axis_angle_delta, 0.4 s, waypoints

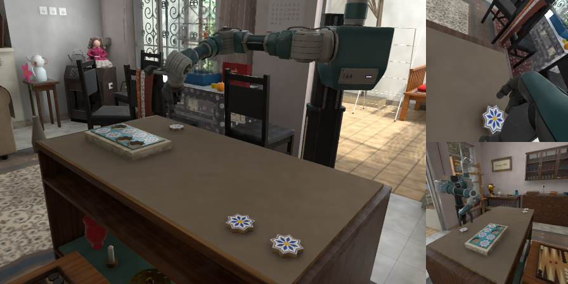R 11 -663 912, 1 -1 -100, -96 -29 0, 44, tips 15 6 125, 14 87 126, 7 44 74, -10 40 66, -22 39 59. Base. Camera 1244 -551 1229, -94 5 -33, 4 100 3

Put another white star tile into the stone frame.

position: -3.2 3.1 -3.8; rotation: 0.05 0.03 -1.00 10.6; gripper: 4.4; thumb: 0.0 0.0 0.0; index: 0.0 0.0 0.0; middle: 0.0 0.0 0.0; ring: 0.0 0.0 0.0; little: 0.0 0.0 0.0
base: 0.0 0.0 0.0
